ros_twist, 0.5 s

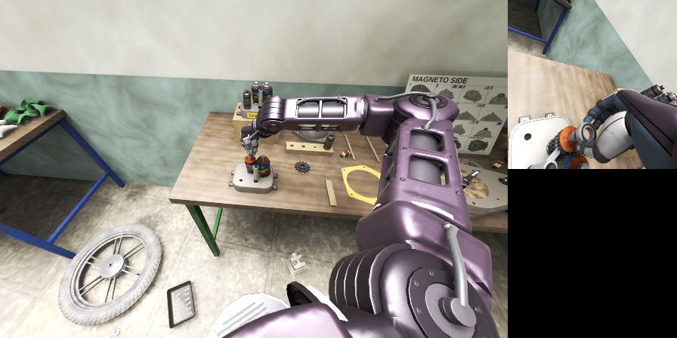R 516 -243 151, 1 -3 -100, 100 10 0, 23, tips 13 21 104, 21 55 105, 4 57 105, -9 36 47, -18 35 43. Base. Head -29 49. Camera 119 -40 557, 58 -31 -75, -48 -88 0

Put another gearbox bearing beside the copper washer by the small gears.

twist: {linear: {x: -0.001, y: 0.003, z: -0.038}, angular: {x: -0.01, y: -0.01, z: 0.00}}
gripper: {position: 0.008}
thumb: {thumb_x: 0.000, thumb_y: 0.000, thumb_z: 0.000}
index: {index_x: 0.000, index_y: 0.000, index_z: 0.000}
middle: {middle_x: 0.000, middle_y: 0.000, middle_z: 0.000}
ring: {ring_x: 0.000, ring_y: 0.000, ring_z: 0.000}
little: {little_x: 0.000, little_y: 0.000, little_z: 0.000}
cmd_vel: {linear: {x: 0.000, y: 0.000}, angular: {z: 0.000}}
head: {pan: 0.00, tilt: 0.00}
